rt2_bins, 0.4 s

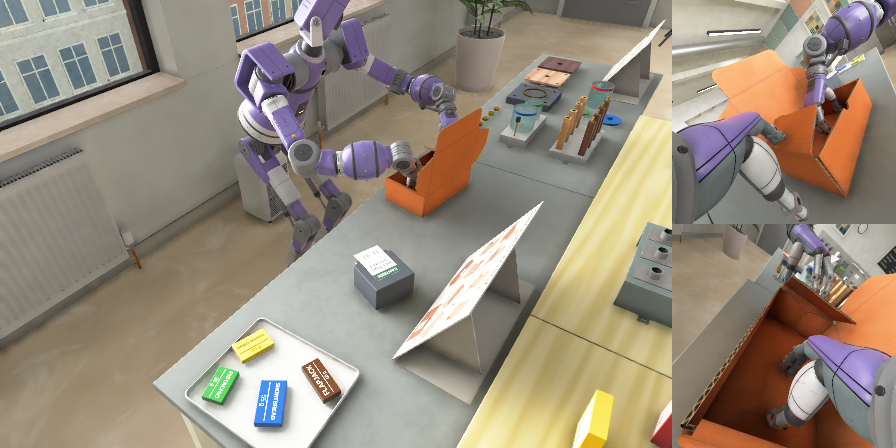R 580 -11 17, 1 0 -100, 23 97 0, 59, tips 15 11 124, 24 85 125, 6 85 125, -10 40 64. L 562 193 89, 31 -32 -90, -62 65 -44, 94, tips 15 8 124, 23 -100 126, 6 -102 125, -10 -40 66. Base. Camera 1231 -1148 925, -53 58 -62, 76 65 -3

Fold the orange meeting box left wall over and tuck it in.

0 128 128 128 128 128 128 89 128 128 128 128 128 128 128 128 128 128 128 128 133 125 128 129 122 106 42 128 119 128 127 130 129 128 134 128 128 128 128 128 128 128
